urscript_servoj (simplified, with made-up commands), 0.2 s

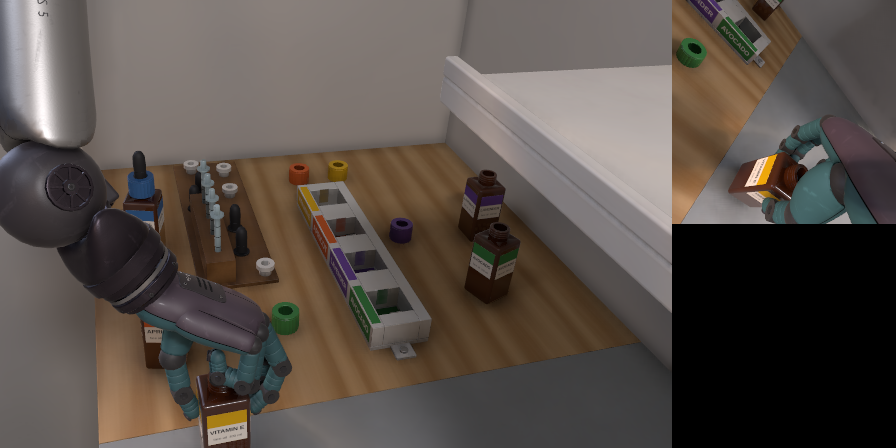R joints 36 53 -43 123 -50 -45 35, 228 -407 76, -12 -16 -98, 79 -61 1, 38, tips 15 19 124, 23 72 125, 6 72 125, -10 40 59, -21 40 53. Torso joints 790. Base. Camera -84 -709 534, 71 46 -53, 57 -82 7
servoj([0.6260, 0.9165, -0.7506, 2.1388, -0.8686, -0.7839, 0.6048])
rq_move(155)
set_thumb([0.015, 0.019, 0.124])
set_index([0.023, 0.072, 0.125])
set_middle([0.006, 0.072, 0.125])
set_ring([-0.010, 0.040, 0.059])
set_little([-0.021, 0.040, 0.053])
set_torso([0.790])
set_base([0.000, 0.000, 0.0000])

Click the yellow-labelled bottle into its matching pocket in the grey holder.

servoj([0.5558, 0.7636, -0.7922, 2.1674, -1.0016, -0.6796, 0.7085])
rq_move(194)
set_thumb([0.016, 0.031, 0.123])
set_index([0.023, 0.066, 0.124])
set_middle([0.006, 0.066, 0.123])
set_ring([-0.010, 0.041, 0.058])
